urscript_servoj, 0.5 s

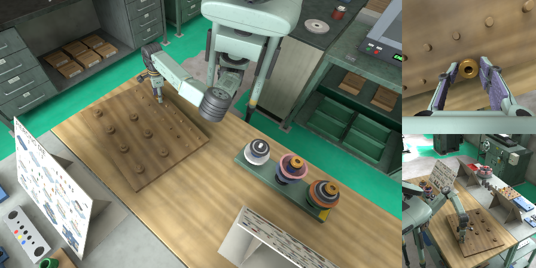R joints -9 110 75 128 66 89 -73, 407 -307 43, 0 0 -100, -74 -67 0, 46. Torso joints 582. Base. Camera 1059 138 835, -54 -17 -82, -37 93 5
servoj([-0.1624, 1.9181, 1.3163, 2.2263, 1.1441, 1.5480, -1.2680])
rq_move(157)
set_torso([0.582])
set_base([0.000, 0.000, 0.0000])

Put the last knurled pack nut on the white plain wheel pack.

rq_move(199)
